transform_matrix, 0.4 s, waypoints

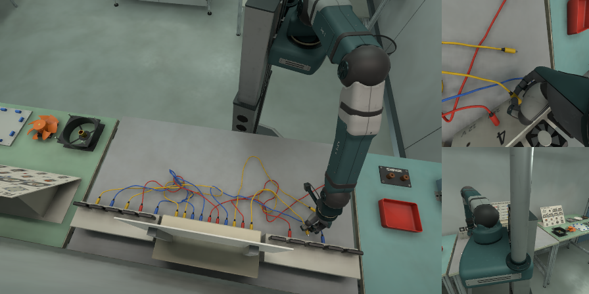R 303 -579 52, -36 -60 -71, 74 27 -61, 0, tips 16 36 106, 19 56 108, 7 45 63. Base. Camera 68 -780 943, -19 40 -90, 92 39 -1
matrix: -0.559 0.745 -0.365 0.303 0.751 0.268 -0.604 -0.579 -0.352 -0.611 -0.709 0.052; gripper: 0.000; thumb: 0.016 0.036 0.106; index: 0.019 0.056 0.108; middle: 0.007 0.045 0.063
base: 0.000 0.000 0.000

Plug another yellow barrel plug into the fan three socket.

matrix: -0.558 0.747 -0.362 0.306 0.749 0.265 -0.607 -0.581 -0.357 -0.610 -0.707 0.043; thumb: 0.018 0.045 0.102; index: 0.020 0.046 0.103; middle: 0.007 0.045 0.062
